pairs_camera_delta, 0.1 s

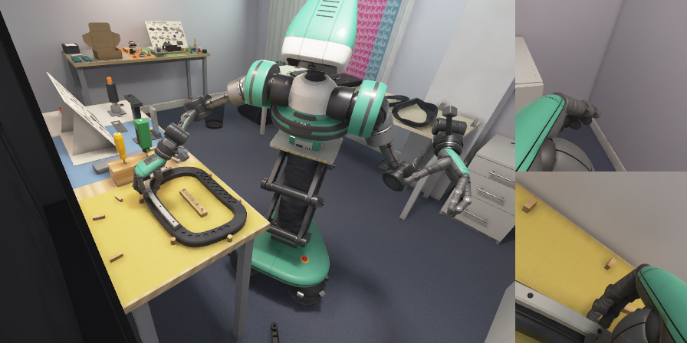R -370 70 913, -15 84 52, -80 21 -56, 11, tips 15 31 124, 23 56 126, 5 57 124, -10 43 56, -22 42 50. L 423 54 657, -76 65 0, -46 -54 71, 96, tips 15 12 123, 21 -106 124, 4 -106 125, -13 -107 122, -28 -104 102. Base. Camera 656, 8 -82 -56

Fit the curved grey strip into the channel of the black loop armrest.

R: position x=+0 y=+4 z=+2 rotation rx=-0.6 ry=+1.1 rz=-1.7 grip=-11 thumb thumb_x=+2 thumb_y=+18 thumb_z=-6 index index_x=-2 index_y=-12 index_z=-4 middle middle_x=+0 middle_y=-6 middle_z=-3 ring ring_x=+0 ring_y=+0 ring_z=+0 little little_x=+0 little_y=+0 little_z=+0 | L: position x=+0 y=+0 z=+0 | base forward=+0 left=+0 turn_left=+0.0
